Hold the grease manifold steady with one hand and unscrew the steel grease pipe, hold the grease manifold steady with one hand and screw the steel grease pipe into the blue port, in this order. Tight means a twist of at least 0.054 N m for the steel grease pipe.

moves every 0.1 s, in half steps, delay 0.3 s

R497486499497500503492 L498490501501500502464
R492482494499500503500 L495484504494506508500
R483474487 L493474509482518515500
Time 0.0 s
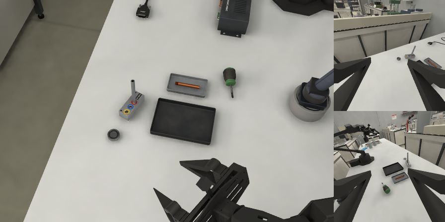C557 R558658452456528415413509549066 L510657317434543561567498574066

R471468478501498504500 L488464515467532527500
R462464471503496503500 L486456520453546536500
R451466464505494502500 L481454524443556543500
R444468461505494502500 L476454528437566550500
R440468456507494502500 L473454531436572554500
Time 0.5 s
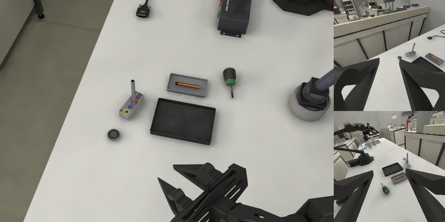C557 R554657450456530415413509548058 L509654318437546563576516563030

R440470456507494502500 L471456532435576557500
R439470454507494502500 L470458534438576558500
R437472454507494502500 L466462537440578559500
R439474454507496502500 L466466542443580560500
R441478453507496502500 L464470542445582560500
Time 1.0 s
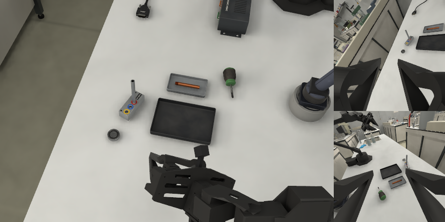C557 R543654443460536416411508546058 L504648323452556567578562505030

R442482450508496504500 L463474545447584561500
R440484449506496504500 L464476547449586560500
R439486447506498504500 L462480549451588560500
R440488449506498504500 L461482552456588560500
R440490449508500504500 L462486554457590560500
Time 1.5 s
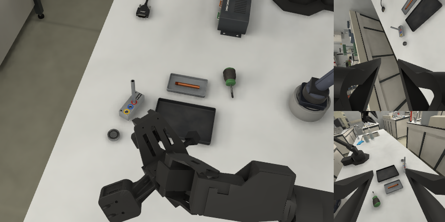C557 R533654435462542417411507544058 L498645330465565567538576447030

R440492451508500504500 L462490556459590559500
R442496450506500504500 L466494559461592558500
R444498450506500506500 L469496562463594558500
R446502449506500504500 L471498563465596557500
R450506450506500504500 L472502565469596556500
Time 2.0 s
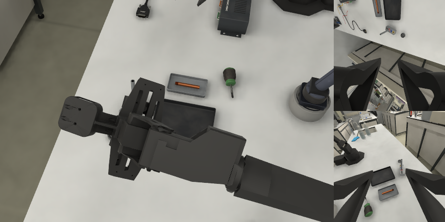C557 R520658426463548420410505544058 L490646341480576562459551424030

R452510449506500504500 L475504566470598553500
R453512451506500504500 L475508568472598552500
R453512451506502506500 L480512571472598552500
R454512453506502506500 L483516572473600550500
R456516454506502504500 L485520573475602549500
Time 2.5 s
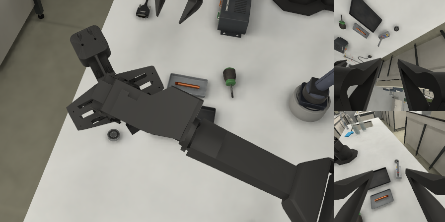C557 R511664418463553423411504545058 L485649352489584554410515459030

R456518454504502505500 L487524570476604547500
R459522457504504505500 L489526570477604544500
R462524458506504504500 L491526571477604542500
R465526461506504504500 L494528572478604540500
R468530463506502504500 L496530573477606538500
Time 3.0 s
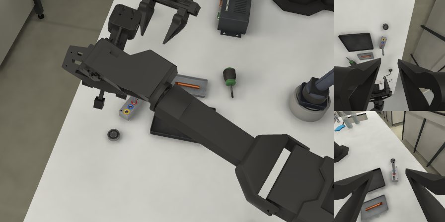C557 R501674409462558428412501547058 L482656366496591541410479538030

R472534468505502502500 L501534570478606535500
R475536471505504502500 L506538566478608533500
R478538474504504501500 L509542561479608531500
R481538477504504501500 L509544556478608527500
R485536482504504501500 L510542545478604523500
